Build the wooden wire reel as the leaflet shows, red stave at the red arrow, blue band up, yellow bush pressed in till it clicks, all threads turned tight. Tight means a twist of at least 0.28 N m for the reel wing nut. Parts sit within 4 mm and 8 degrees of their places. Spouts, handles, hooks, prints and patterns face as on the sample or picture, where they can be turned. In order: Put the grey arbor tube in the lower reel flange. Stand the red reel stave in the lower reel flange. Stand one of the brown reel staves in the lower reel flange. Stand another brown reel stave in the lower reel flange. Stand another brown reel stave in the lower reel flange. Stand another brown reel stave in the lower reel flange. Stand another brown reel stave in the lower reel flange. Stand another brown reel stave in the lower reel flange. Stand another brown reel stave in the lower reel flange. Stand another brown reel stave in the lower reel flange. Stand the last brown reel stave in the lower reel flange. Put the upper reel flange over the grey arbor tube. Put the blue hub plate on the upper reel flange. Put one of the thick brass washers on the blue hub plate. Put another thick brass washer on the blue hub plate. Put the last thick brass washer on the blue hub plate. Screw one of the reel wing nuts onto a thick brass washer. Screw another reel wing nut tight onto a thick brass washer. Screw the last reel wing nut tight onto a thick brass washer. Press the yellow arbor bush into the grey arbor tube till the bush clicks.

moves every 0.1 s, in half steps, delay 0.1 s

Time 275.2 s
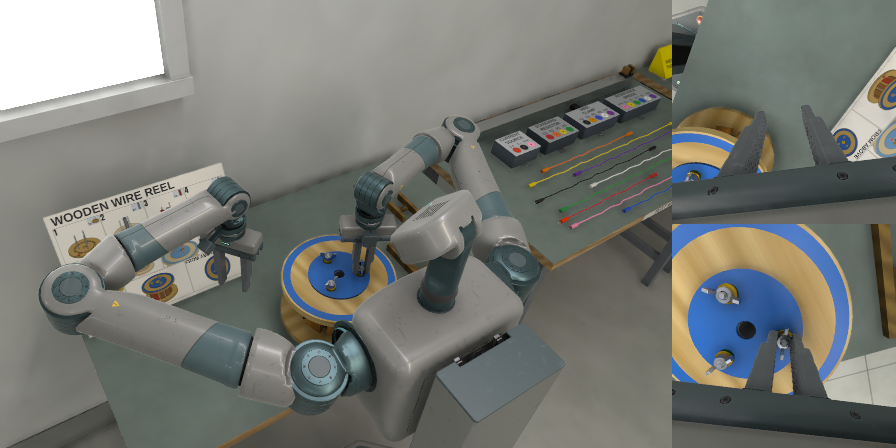C543 R541774493500600500600500501018e600712554 L466763467500600500405500532048e409702405

R503498500500478500500
hold
hold
hold
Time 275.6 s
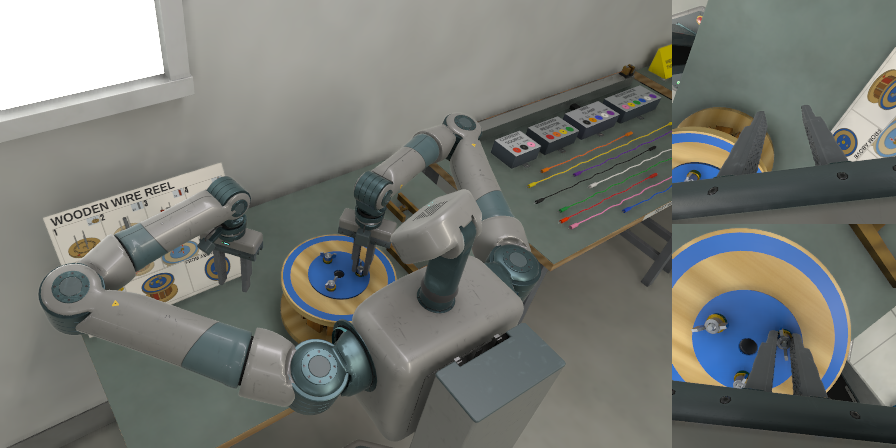C543 R541774493500600500596500473018e600711553 L466763467500600500405500532048e409702405

hold
R502498497500504500500
R502498497500514500500
R502498497500516500500
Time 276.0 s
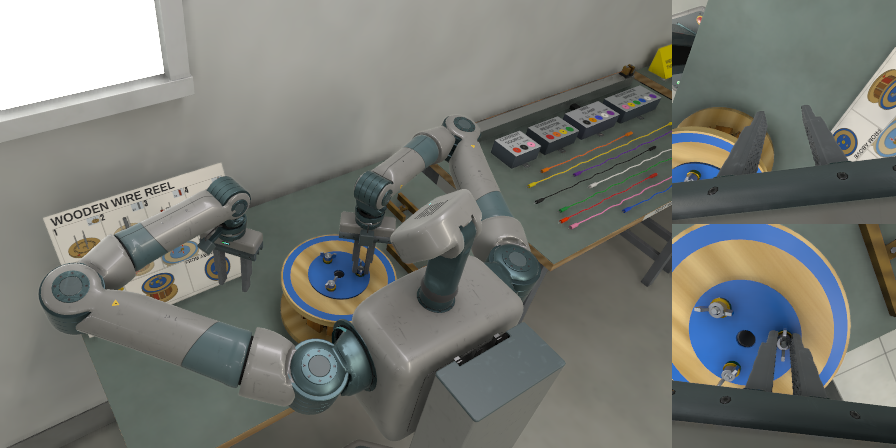C543 R541774493500600500600500490018e600712554 L466763467500600500405500532048e409702405

hold
hold
hold
hold
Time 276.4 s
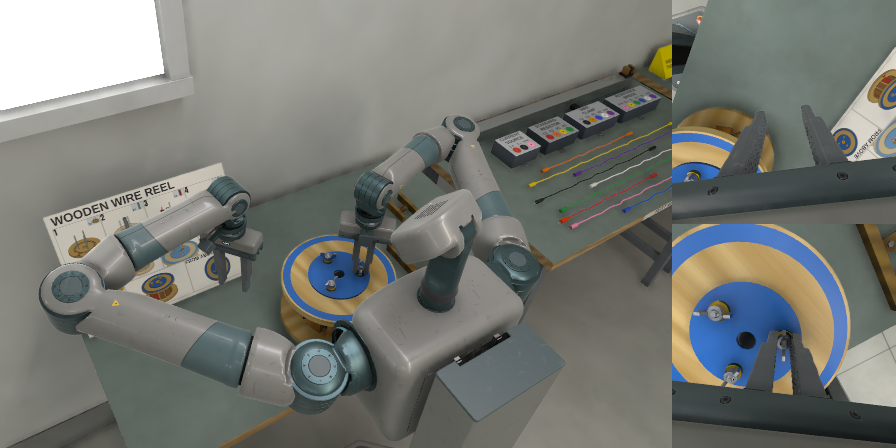C543 R541774493500600500599500485017e600711554 L466763467500600500405500532048e409702405

R502498497500504500531
hold
hold
hold
